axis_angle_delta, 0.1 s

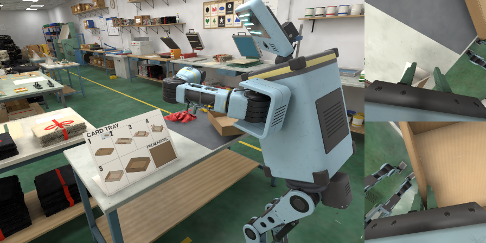R 344 -95 885, 0 0 -100, 87 -49 0, 9. L 529 141 1025, 17 14 -97, -95 -23 -20, 44. Base. Camera -381 927 1474, 72 -57 -40, -64 -77 -5

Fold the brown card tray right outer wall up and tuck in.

right position: 0.8 -2.1 0.3; rotation: -0.03 -0.03 -1.00 12.0; gripper: 0.0
left position: 0.0 0.3 0.1; rotation: 0.29 0.23 -0.93 2.7
base: 0.0 0.0 0.0
